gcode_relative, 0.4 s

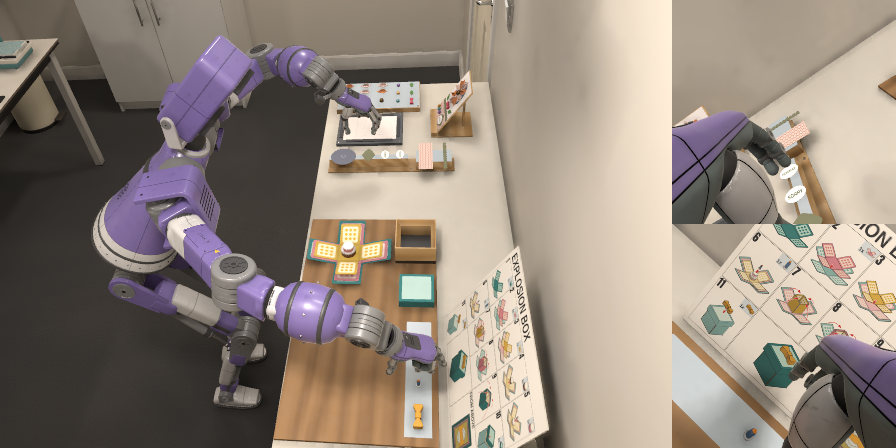R 644 -518 93, 0 0 -100, 99 12 0, 72, tips 15 -12 123, 15 106 123, 6 43 76, -10 40 66. L 532 245 173, 0 0 -100, -100 0 0, 61, tips 14 -9 125, 24 -85 126, 6 -85 125, -10 -40 66. Base. Camera 597 -1232 1269, -8 70 -71, 100 2 -10

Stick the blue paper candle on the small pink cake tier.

T1 G91 G1 X0.5 Y0.8 Z-7.0 A0.0 B0.0 C0.0 S52.2
T1 M100 (thumb) -0.1 14.8 2.0
T1 M100 (index) 0.1 -17.1 2.0
T2 G91 G1 X0.0 Y0.0 Z0.0 A0.0 B0.0 C0.0 S60.5
